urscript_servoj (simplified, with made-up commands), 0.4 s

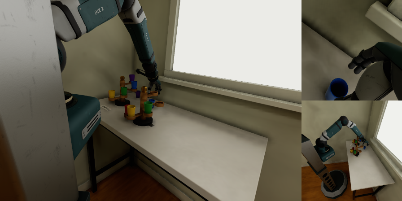R joints 26 50 90 2 19, 670 -267 95, 13 15 -98, 76 -65 0, 63, tips 15 8 124, 21 86 126, 4 85 125. Torso joints 667. Base. Camera -238 -230 367, 94 -3 -33, -1 -100 6
servoj([0.4500, 0.8661, 1.5683, 0.0389, 0.3251])
rq_move(88)
set_thumb([0.015, 0.008, 0.124])
set_index([0.021, 0.086, 0.126])
set_middle([0.004, 0.085, 0.125])
set_torso([0.667])
set_base([0.000, 0.000, 0.0000])

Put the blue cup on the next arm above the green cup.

servoj([0.4411, 0.8949, 1.5535, 0.0130, 0.3425])
rq_move(86)
set_middle([0.004, 0.086, 0.125])
set_base([0.000, 0.000, -0.0002])
